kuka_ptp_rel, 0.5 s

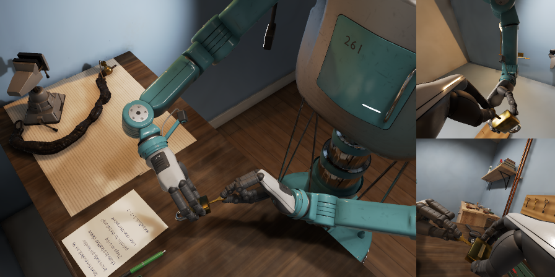R joints 48 18 -37 52 105 -67 -58, 530 -62 143, -23 58 -78, 48 77 42, 44, tips 14 18 124, 21 76 125, 3 77 125. L joints 31 20 -78 76 -122 -53 130, 473 -30 151, 88 -43 -19, 1 41 -91, 0, tips 15 -43 124, 16 -53 125, 6 -45 63. Torso joints 348. Camera 743 241 808, -40 -50 -77, -78 63 0

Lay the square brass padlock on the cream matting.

R: PTP_REL {A1 0.02, A2 -0.02, A3 0.01, A4 -0.09, A5 0.02, A6 -0.03, A7 -0.05}
R: GRIP(28.6)
L: PTP_REL {A1 0.45, A2 -0.62, A3 -0.12, A4 -1.17, A5 -0.08, A6 -0.15, A7 0.59}
